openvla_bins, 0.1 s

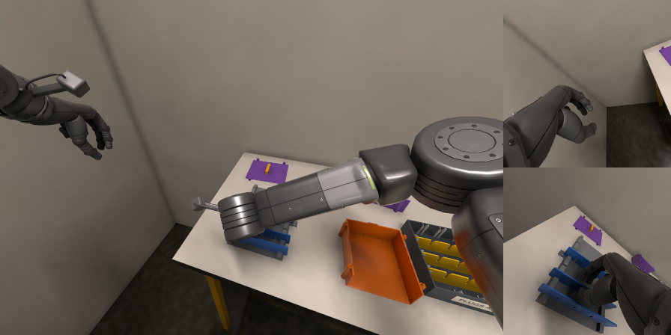R 8 159 533, 4 74 67, 31 -64 70, 12, tips 15 34 125, 24 60 125, 6 62 125, -10 40 66, -21 39 60. L -348 -43 435, 0 74 68, 15 67 -73, 23, tips 15 -28 124, 24 -65 125, 6 -65 125, -10 -40 66, -22 -39 60. Base. Camera 495, -1 -80 -60

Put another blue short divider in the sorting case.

128 129 129 128 128 128 9 128 129 128 128 127 128 128 127 129 128 128 128 128 128 128 128 128 128 128 128 128 61 128 128 128 128 128 128 128 128 128 128 128 128 128 128 128 128 128 128
